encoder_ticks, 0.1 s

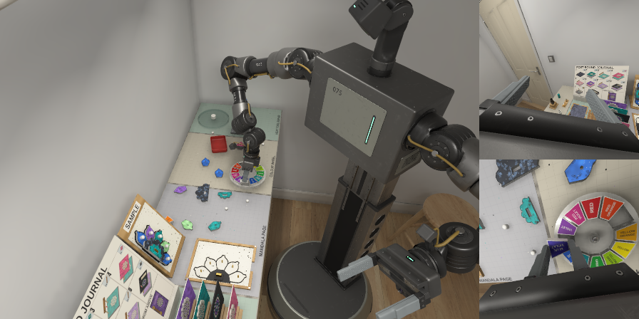R joints 22 68 -84 124 -28 -54 -27, 241 -372 67, 20 -1 -98, -67 -73 -13, 36. L joints 10 80 8 137 -33 -31 -104, 532 392 589, 96 -22 -15, -27 -86 -44, 110. Torso joints 927. Base. Camera 881 507 1199, -41 -60 -69, -82 57 0
2294,2827,1093,3460,1735,1436,1742,36,2163,2961,2134,3605,1672,1691,868,110,927,0,0,2048

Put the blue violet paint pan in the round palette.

2258,2827,1089,3442,1821,1441,1689,28,2164,2961,2131,3604,1673,1691,867,110,927,0,0,2048
